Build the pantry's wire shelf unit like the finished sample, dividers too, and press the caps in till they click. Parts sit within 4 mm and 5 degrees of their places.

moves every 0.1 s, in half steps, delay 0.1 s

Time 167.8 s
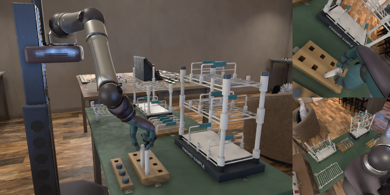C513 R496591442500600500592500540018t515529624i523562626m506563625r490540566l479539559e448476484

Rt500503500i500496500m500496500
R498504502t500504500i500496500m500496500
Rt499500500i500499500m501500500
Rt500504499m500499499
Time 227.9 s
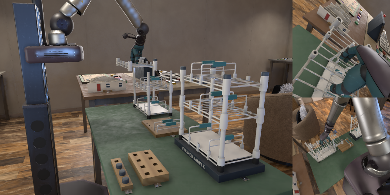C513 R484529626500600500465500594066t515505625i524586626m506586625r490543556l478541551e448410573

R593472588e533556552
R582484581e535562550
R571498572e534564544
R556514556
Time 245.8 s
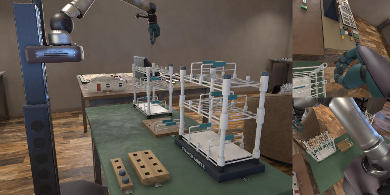C513 R512495677500600499522501598017t516530624i524561625m506563624r490543556l478542551e441418598

R508622559502486500500
R504626535502488500500
R502618518502490500500t501511497m500495499
R501596508502492498500
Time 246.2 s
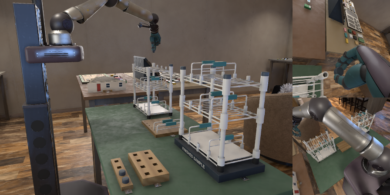C513 R514512689500600500515500599017t516530624i524561625m506563624r490543556l478542551e447434608

R500572500
R498542498
hold
R498506496500500500500
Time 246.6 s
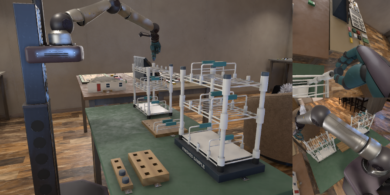C513 R514525691500600500511500599017t516531624i524561625m506563625r490543556l478542551e450442610

hold
hold
hold
hold
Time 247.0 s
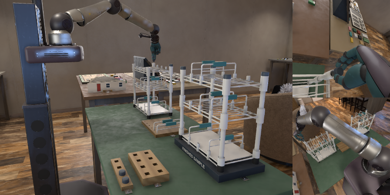C513 R514526690500600500511500599017t516531624i524561625m506563625r490543556l478542551e450443610

hold
R497496494
hold
Rt500511497
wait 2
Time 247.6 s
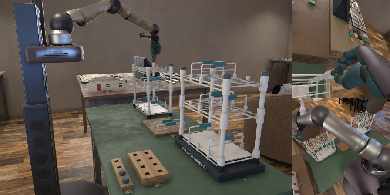C513 R514526690500600500511500599017t515531624i524561625m506563625r490543556l478542551e450442609

R496504496e506506499
R494508495e506506499
R494512495e506508499
R494514495e508510501
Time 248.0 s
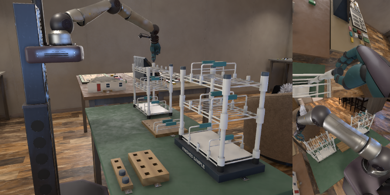C513 R514527690500600500511500599017t515531624i524561625m506563625r490543556l478542551e451442609

R496514498
R496514498
R498512498
R498510496
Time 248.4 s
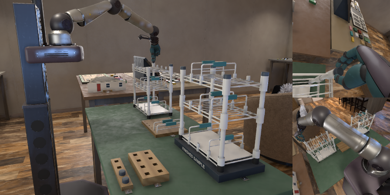C513 R513530690500600500511500599017t515531624i524561625m506563625r490543556l478542551e451443609

hold
hold
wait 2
R498496498t500505499i499497499m500497499
Rt500499500i500499500m500499500
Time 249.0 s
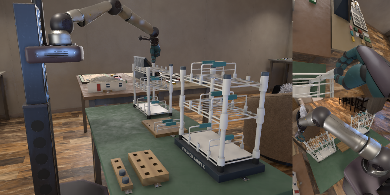C513 R513531690500600500511500599017t515531624i524561625m506563625r490543556l478542551e452444609

R498494498t500498500i500502500m500502500
R498490498t500497500i500505500m500505500
R498476496t500492500i500512500m500510500r500499502l500499501
R498460496t500493500i500510500m500507500r500498504l501498505
